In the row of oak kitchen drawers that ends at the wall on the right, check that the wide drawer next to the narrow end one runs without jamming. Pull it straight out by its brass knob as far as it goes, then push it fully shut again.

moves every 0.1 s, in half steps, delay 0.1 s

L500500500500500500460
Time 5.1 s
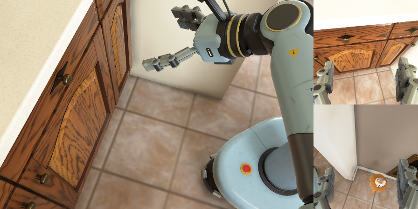C563 R646598480424565506498488599104e713570401 L507604335429559539549500587104e552560234

L497502499506494498460
L491508500514486492460
L484516498526474484463
L476524500537462480500
L471532497548450475500
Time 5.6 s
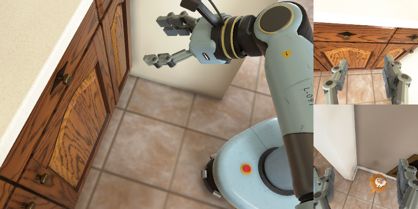C563 R646598480424565506498488599104e713570401 L504607335429559538536485592059e552561234

L469536498555442472500
L468538496561438469500
L465540495563436470500
L465540495564436472500
L465540495564436472500
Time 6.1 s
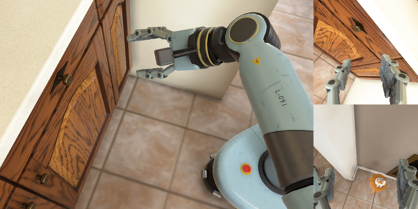C563 R646598480424565506498488599104e713570401 L495617334426560530479437575056e556568240

L466540497565436474500
L465542495563436475500
L465542495564434477500
L462540497565434479500
L461538500566434480500
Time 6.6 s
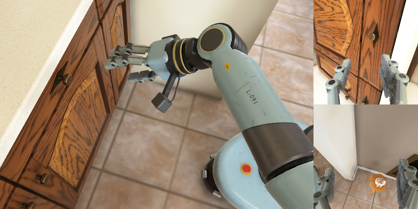C563 R646598480424565506498488599104e713570401 L487626333424562522440421513056e557574247

L459538500564434481500
L457536501565434483500
L455536502564432486500
L458532503560438487500
L460528504552446490500
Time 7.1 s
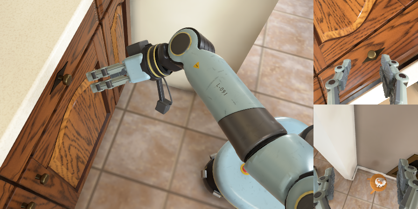C563 R646598480424565506498488599104e713570401 L476636333423563513445447436056e556579258

L468520503541456493500
L477514501528468494500
L487506501516482497500
hold
L500500500
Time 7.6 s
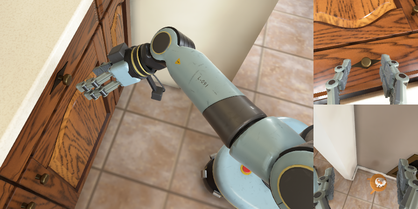C563 R646599480424565506498488599104e713570401 L468641334424564507472476407056e553581266

hold
hold
L492502501
L477506503
L461512506
L452516510
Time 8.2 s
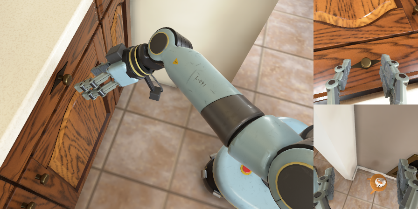C563 R646598480424565506498488599104e713570401 L466642334424564507471476407056e552581267

L450516511
L456514510500500500490
L468510507
L478506505
L488504503
